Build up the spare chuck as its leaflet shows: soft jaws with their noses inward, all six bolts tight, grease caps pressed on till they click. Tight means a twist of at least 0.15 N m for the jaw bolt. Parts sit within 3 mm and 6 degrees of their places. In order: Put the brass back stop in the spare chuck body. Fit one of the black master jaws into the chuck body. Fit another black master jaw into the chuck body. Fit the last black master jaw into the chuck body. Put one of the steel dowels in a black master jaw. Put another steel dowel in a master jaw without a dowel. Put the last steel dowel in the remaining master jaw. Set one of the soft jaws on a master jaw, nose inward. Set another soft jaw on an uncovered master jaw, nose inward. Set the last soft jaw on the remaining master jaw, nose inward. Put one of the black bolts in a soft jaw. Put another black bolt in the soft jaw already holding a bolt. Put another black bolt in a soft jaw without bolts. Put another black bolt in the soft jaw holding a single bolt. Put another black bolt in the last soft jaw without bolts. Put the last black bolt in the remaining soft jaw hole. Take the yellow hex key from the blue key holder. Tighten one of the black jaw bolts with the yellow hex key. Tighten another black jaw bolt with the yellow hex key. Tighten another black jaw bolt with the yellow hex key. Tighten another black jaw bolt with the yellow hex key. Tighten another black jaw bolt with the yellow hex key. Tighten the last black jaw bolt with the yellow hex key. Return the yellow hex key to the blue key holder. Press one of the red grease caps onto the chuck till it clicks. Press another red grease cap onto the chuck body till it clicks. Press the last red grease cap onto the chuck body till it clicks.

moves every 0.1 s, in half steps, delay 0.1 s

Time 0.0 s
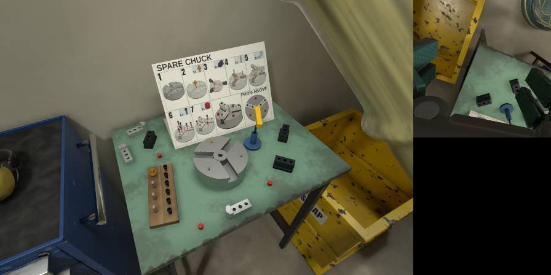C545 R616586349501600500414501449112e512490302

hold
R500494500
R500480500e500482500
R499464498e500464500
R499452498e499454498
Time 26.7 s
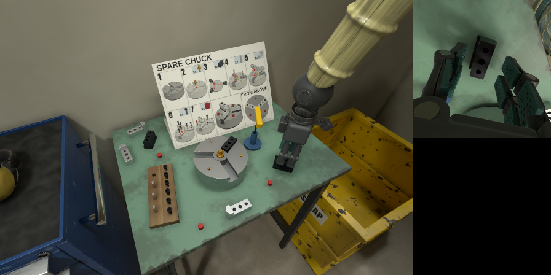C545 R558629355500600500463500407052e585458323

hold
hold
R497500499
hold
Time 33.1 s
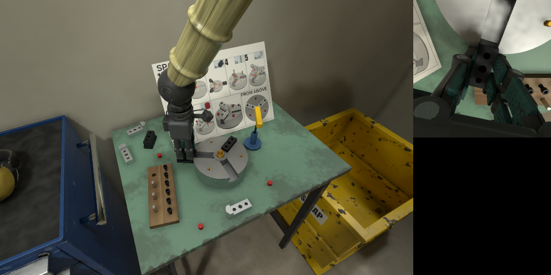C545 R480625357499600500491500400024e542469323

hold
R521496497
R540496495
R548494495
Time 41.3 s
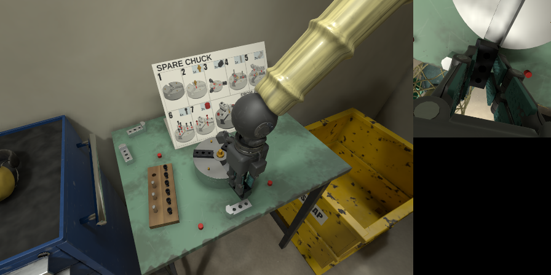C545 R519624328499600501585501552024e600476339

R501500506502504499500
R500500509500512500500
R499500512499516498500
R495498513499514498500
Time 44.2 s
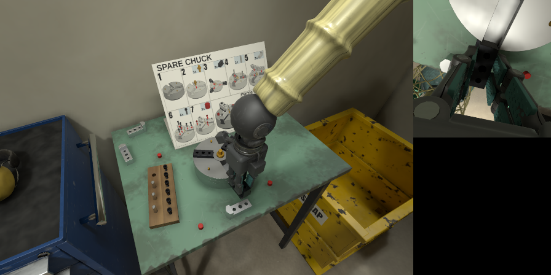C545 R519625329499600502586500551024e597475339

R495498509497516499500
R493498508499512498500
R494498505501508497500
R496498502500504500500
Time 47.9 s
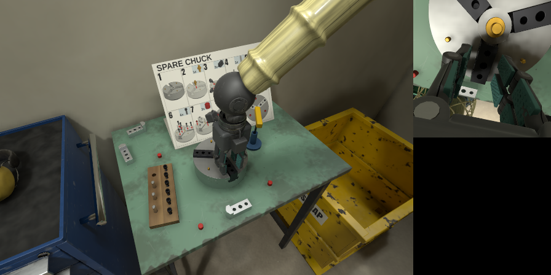C545 R511620342500600501591500541040e597478341

R413488450499510498500e412486491
R407502448500510500500e398492490
R409510448498512501500e394496490
R409514448498512501500e395502487
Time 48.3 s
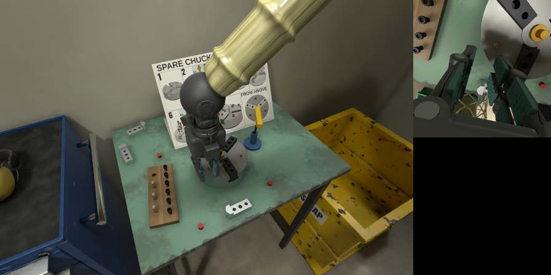C545 R494617333501600501594499535028e580474338

R409520448499512503500e396508485
R409524448499512503500e398512484
R413526450500512500500e398516481
R417530455500510500500
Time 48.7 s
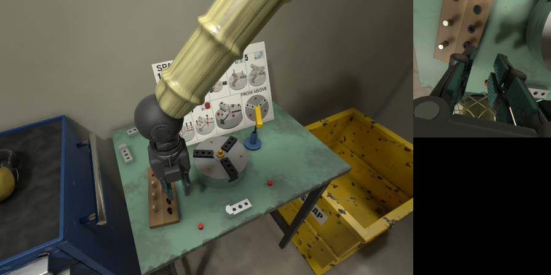C545 R474621321501600500597499526028e557476335

R439536464499506503500
R461532478499504503500
R485518492
hold
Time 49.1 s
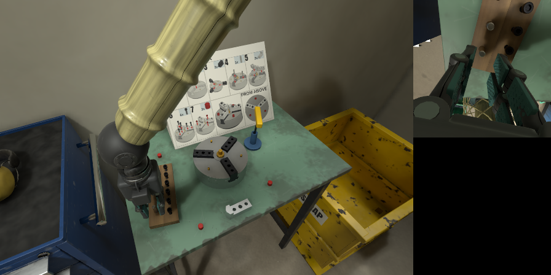C545 R460628314501600500598499521028e539480332

R500500500
hold
hold
R500504500
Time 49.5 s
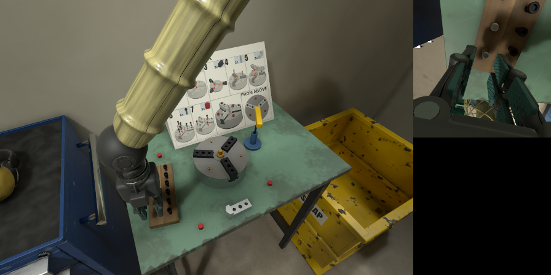C545 R460628313501600500598499520028e538481332

R502520499
R503534496
R501530497
R502516499
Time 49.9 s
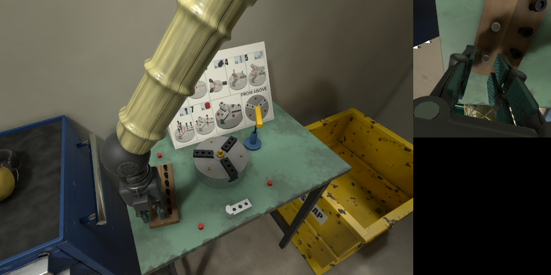C545 R460633313501600500598499520028e536482332

hold
R500500500
hold
R500500500500500500472
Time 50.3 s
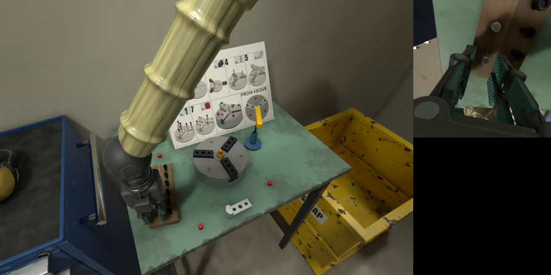C545 R460635313501600500598499520028e535483332

hold
hold
hold
hold
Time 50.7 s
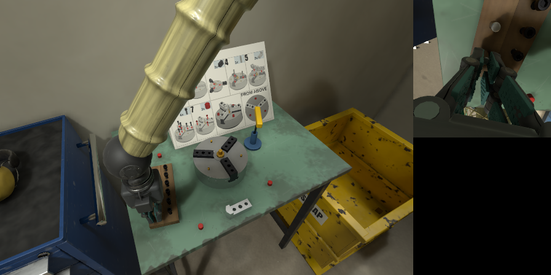C545 R461635313501600500598499520008e535483332

hold
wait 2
R499482498
R501460502
R515442517
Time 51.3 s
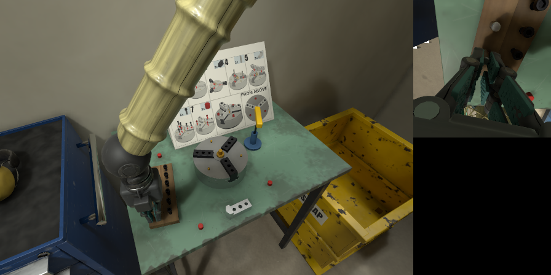C545 R460632313501600500598500520008e536483332

R534436535e576474517
R548442555e592480523
R556454567500502500500e592486523
R559462570e592492521
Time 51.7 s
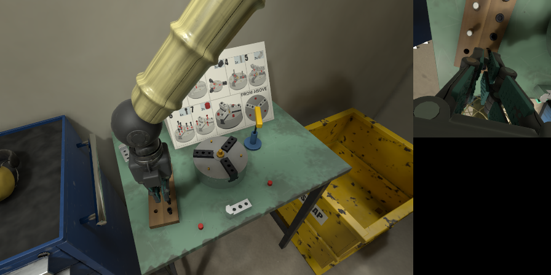C545 R468620322500600500598500520008e551477334

R562468571499502498500
R565474573501504497500
R564476576
R564480576
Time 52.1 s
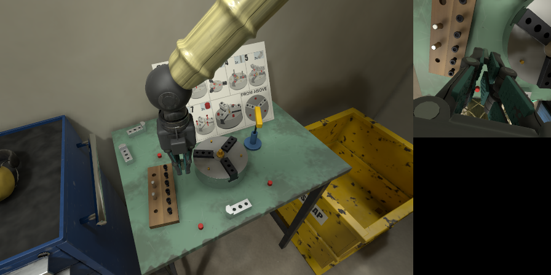C545 R482613338500600500598500518008e570476338

R560488571500502500500e576514515
R545506554e551518516
R527520534e519516513
R509516515e501508506
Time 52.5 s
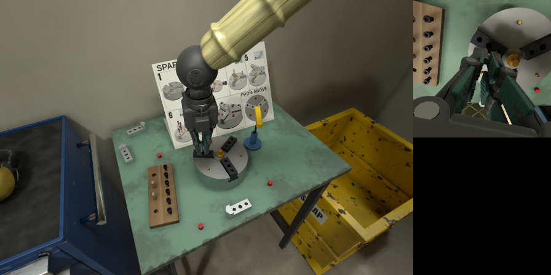C545 R493612351500600499599500517008e586478342

Re498502501
R500500496
R501500497
hold
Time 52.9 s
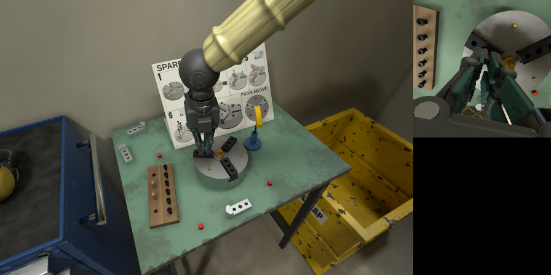C545 R494614352500600500599500517008e587479342

hold
hold
R497500499
hold
hold
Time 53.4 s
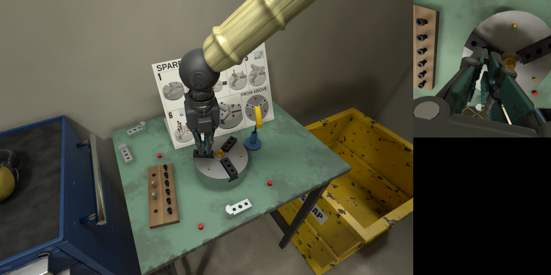C545 R494614352500600499599500517008e587479342

hold
hold
R499504498502500499500
R499508498
R499510498
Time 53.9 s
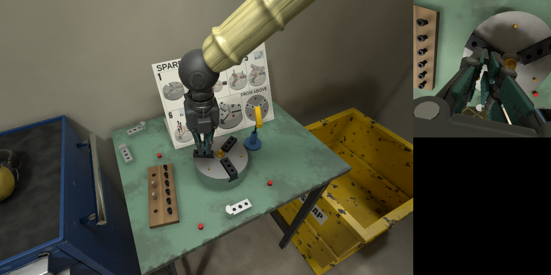C545 R494614352500600500599500517008e586479342

R499510498
R500510500
R500512500
R499512498
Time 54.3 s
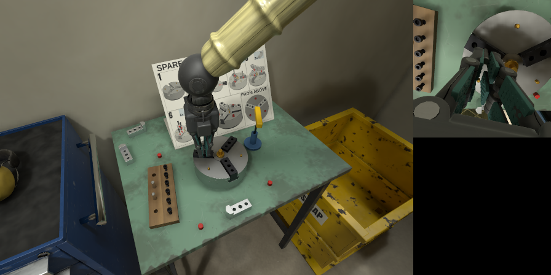C545 R494617352501600500599499517008e584480343

R499510498
R500510500
R500510500
R500510500
